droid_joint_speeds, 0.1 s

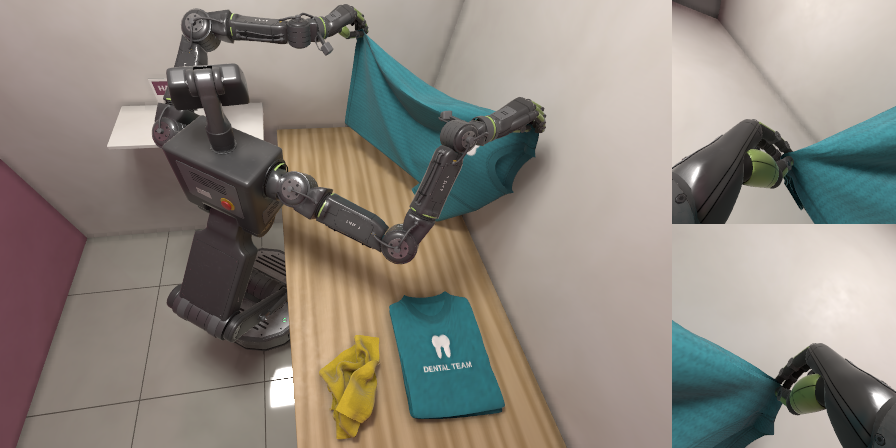R joints 133 97 -79 97 39 -61 15, 362 -707 544, 51 -68 -52, 52 -24 82, 0, tips 14 42 123, 21 57 126, 4 57 126, -12 49 122, -27 51 109. L joints 131 8 -98 83 45 -43 82, 565 -153 539, 70 -37 -61, -51 33 -79, 0, tips 20 -49 121, 24 -62 126, 4 -51 123, -13 -52 121, -28 -53 109. Torso joints 383. Base. Camera -452 -531 1020, 53 20 -82, 44 -89 7

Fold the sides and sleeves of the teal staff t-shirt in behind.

[-0.07, 0.10, -0.03, 0.09, -0.03, 0.07, 0.09, 1.00, 0.000, 0.000, 0.000, 0.000, 0.000, 0.000, 0.000, 0.000, 0.000, 0.000, 0.000, 0.000, 0.000, 0.000, 0.000, -0.05, 0.01, -0.03, 0.10, -0.15, -0.04, 0.13, 1.00, 0.000, 0.000, 0.000, 0.000, 0.000, 0.000, 0.000, 0.000, 0.000, 0.000, 0.000, 0.000, 0.000, 0.000, 0.000, 0.085, 0.000, 0.000, 0.00]
